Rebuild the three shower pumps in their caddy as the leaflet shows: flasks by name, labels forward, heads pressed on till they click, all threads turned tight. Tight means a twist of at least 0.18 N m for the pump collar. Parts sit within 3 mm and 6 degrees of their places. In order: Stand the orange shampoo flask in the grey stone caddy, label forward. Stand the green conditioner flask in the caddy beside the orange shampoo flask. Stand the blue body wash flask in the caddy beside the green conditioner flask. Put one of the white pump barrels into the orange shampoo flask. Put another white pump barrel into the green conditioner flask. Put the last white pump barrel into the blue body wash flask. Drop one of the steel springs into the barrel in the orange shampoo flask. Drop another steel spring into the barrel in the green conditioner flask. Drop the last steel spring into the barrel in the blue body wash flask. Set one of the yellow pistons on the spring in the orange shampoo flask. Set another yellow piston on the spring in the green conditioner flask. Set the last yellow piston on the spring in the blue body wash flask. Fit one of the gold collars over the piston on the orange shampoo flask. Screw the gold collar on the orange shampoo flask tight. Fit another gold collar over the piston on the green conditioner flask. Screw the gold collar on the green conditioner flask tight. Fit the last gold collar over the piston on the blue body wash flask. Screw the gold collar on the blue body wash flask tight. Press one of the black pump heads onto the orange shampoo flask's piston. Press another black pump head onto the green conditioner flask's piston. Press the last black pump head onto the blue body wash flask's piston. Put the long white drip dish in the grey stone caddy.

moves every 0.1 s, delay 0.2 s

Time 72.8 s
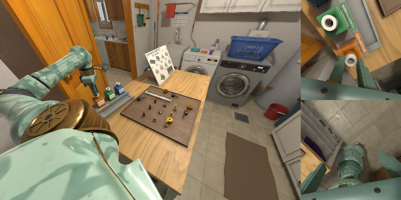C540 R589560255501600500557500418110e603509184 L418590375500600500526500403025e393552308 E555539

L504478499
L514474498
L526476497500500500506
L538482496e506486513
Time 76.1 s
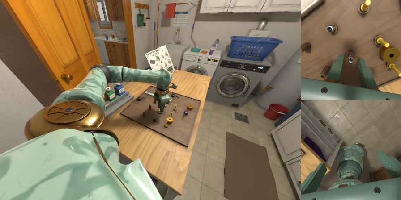C540 R589560255501600500557500418110e603509184 L516613362500600500526500404031e445549352 E555539

hold
L499499500500500500479
hold
hold
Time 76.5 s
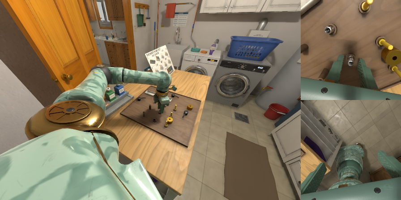C540 R589560255501600500557500418110e603509184 L516615362500600500526500404031e445550352 E555539

hold
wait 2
L500487499500500500497
L498473500500500500507
L491462503
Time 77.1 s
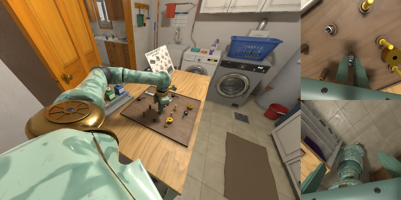C540 R589560255501600500557500418110e603509184 L516615362500600500526500404012e445550352 E555539

L481459506
L470461510
L461466512
L456471514
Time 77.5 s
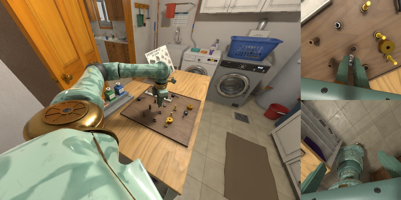C540 R589560255501600500557500418110e603509184 L513601364500600500526500403011e441546351 E555539

L453474515
L451477516
L450480517
L449481517
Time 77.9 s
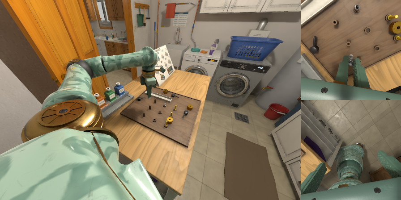C540 R589560255501600500557500418110e603509184 L496589369501600500526500403011e427542346 E555539

L449482517e475499482
L449484517e478503483
L449486517e482501484
L449487517e484498485
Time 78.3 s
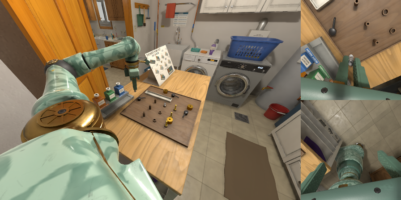C540 R589560255501600500557500418110e603509184 L475580377501600500526500403011e415540338 E555539

L448489516e487500488
L447492517
L448496517
L452504516
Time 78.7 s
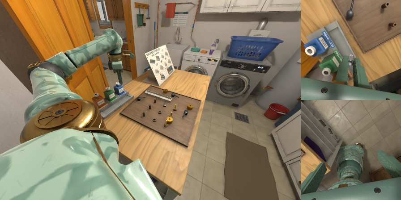C540 R589560255501600500557500418110e603509184 L454575384501600500526500403011e408540331 E555539

L457510515500500501500
L470516510e497508497
L482519505e498511498
L493515502e498509497
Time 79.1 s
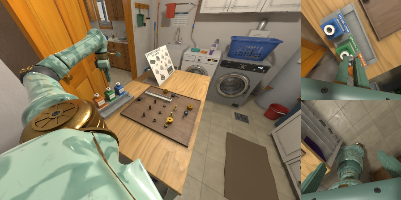C540 R589560255501600500557500418110e604509184 L434576391501600500526500403011e404542328 E555539

L498510501e499503499
hold
hold
hold
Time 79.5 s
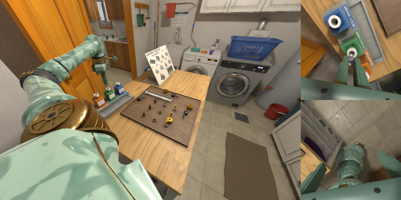C540 R589560255501600500557500418110e603509184 L429582392500600500526500403011e403545326 E555539

hold
L501502499
L502505498
L502508498
L501508499
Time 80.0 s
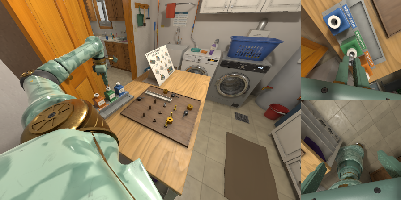C540 R589560255501600500557500418110e603509184 L429583392500600500526500403011e403545326 E555539

L500509500
L499510500
L499510499
L500509499
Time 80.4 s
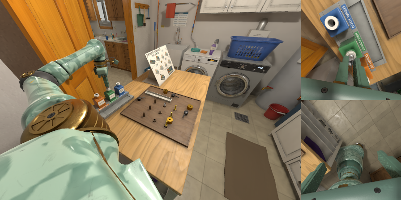C540 R589560255501600500557500418110e603509184 L430587392500600500526500403011e403546326 E555539

L500505500
hold
hold
hold
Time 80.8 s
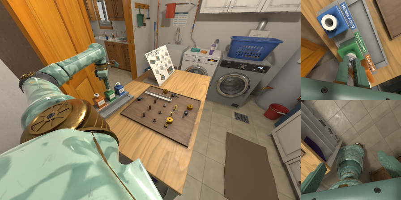C540 R589560255501600500557500418110e604509184 L430590392500600500526500403011e403546325 E555539

L500500499500500500514
hold
hold
hold
L501492500
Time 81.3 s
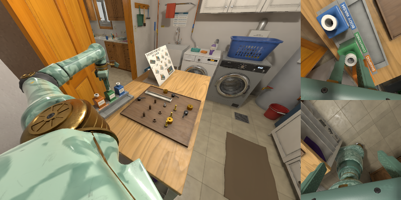C540 R589560255501600500557500418110e604509184 L430590392500600500526500403025e403546325 E555539

L502481500
L511473498e505496506
L523473496e507494508
L538479495500500500506e510493511
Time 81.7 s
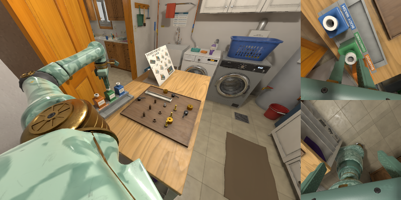C540 R589560255501600500557500418110e604509184 L430587392500600500526500403025e403545326 E555539

L549488494
L555496493
L557502492
L557506492
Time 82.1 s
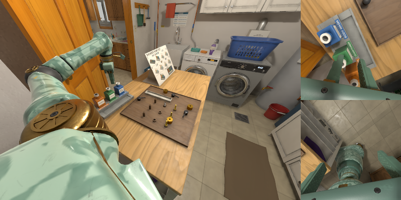C540 R589560255501600500557500418110e603509184 L444578390500600500526500403031e407542330 E555539

L557508492
L556510492
L556511492
L556513492
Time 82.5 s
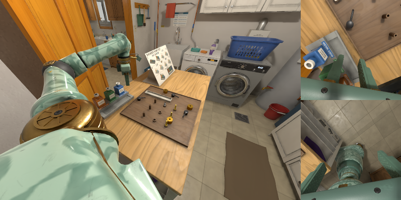C540 R589560255501600500557500418110e603509184 L468580387499600500526500403031e416541339 E555539

L555514492501500499500
L555516493e537501518
L554518493e539500516
L553520493e541502514
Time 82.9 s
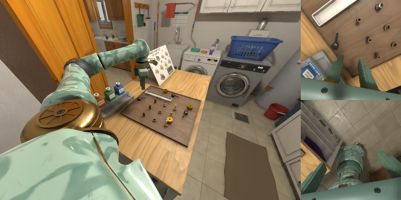C540 R589560255501600500557500418110e603509184 L491586383500600500526500403031e429541347 E555539

L551524493
L545529494
L538534495
L527533497
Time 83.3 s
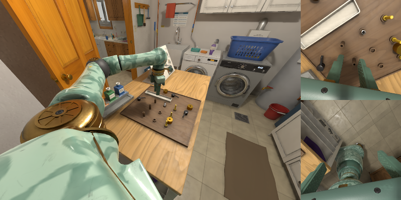C540 R589560255501600500557500418110e603509184 L513595380500600500526500403031e446543353 E555539

L514526498
L504515500
L500506500
hold
